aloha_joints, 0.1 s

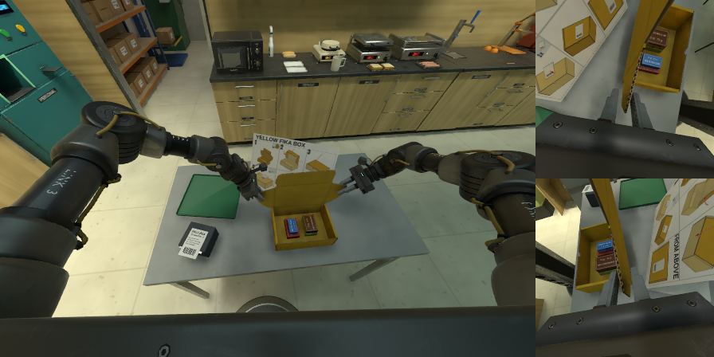R joints 76 41 -113 55 -37 57 -154, 574 -319 190, -7 76 -64, 100 8 -1, 22. L joints 89 12 -126 86 -27 6 -99, 547 16 190, 4 -45 -89, -100 -8 0, 22. Torso joints 921. Base. Camera 128 -2 812, 64 -1 -77, -2 -100 0
[1.555, 0.211, -2.202, 1.503, -0.472, 0.103, -1.726, 0.20, 1.319, 0.723, -1.979, 0.962, -0.651, 0.986, -2.695, 0.20, 0.921, 0.000, 0.000, 0.000]

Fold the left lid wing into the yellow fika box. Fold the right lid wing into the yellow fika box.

[1.546, 0.205, -2.202, 1.495, -0.468, 0.097, -1.729, 0.20, 1.311, 0.723, -1.969, 0.972, -0.645, 0.970, -2.690, 0.20, 0.921, 0.000, 0.000, 0.000]
